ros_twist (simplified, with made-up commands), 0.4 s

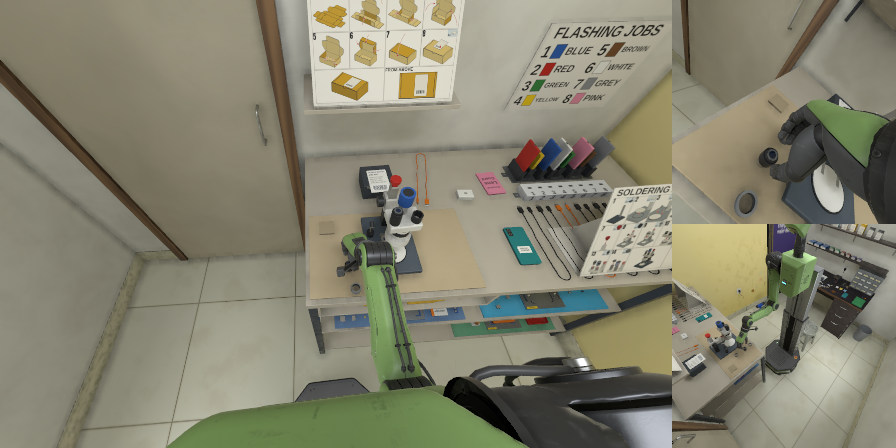R 500 -94 89, -1 0 -100, 99 17 0, 41, tips 15 19 124, 24 74 125, 6 74 125, -10 40 66. Base. Camera 122 -8 822, 57 -6 -82, -11 -99 0

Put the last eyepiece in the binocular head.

twist: {linear: {x: 0.008, y: 0.005, z: -0.023}, angular: {x: 0.00, y: 0.00, z: 0.02}}
gripper: {position: 0.041}
thumb: {thumb_x: 0.000, thumb_y: 0.000, thumb_z: 0.000}
index: {index_x: 0.000, index_y: 0.000, index_z: 0.000}
middle: {middle_x: 0.000, middle_y: 0.000, middle_z: 0.000}
ring: {ring_x: 0.000, ring_y: 0.000, ring_z: 0.000}
cmd_vel: {linear: {x: 0.000, y: 0.000}, angular: {z: 0.000}}
